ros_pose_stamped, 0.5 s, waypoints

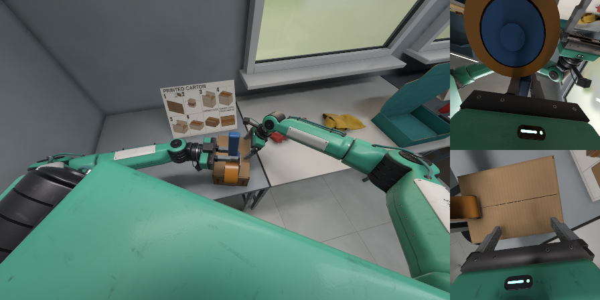R 560 79 946, -11 41 -90, 96 27 1, 110. L 401 92 1104, 27 -96 0, 96 27 0, 22. Base. Camera 120 25 1565, 52 20 -83, 36 -93 0
right_pose: {position: {x: 0.5595, y: 0.0792, z: 0.9456}, orientation: {x: -0.587, y: -0.779, z: -0.134, w: 0.174}}
right_gripper: {position: 0.1098}
left_pose: {position: {x: 0.4005, y: 0.0920, z: 1.1041}, orientation: {x: 0.426, y: 0.563, z: -0.426, w: 0.566}}
left_gripper: {position: 0.0219}
base: {forward: 0.0000, left: 0.0000, turn_left: 0.000}

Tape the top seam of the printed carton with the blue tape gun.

right_pose: {position: {x: 0.5592, y: 0.0804, z: 0.9236}, orientation: {x: -0.589, y: -0.779, z: -0.133, w: 0.172}}
right_gripper: {position: 0.1100}
left_pose: {position: {x: 0.4178, y: 0.0984, z: 1.1028}, orientation: {x: 0.414, y: 0.572, z: -0.434, w: 0.560}}
left_gripper: {position: 0.0003}
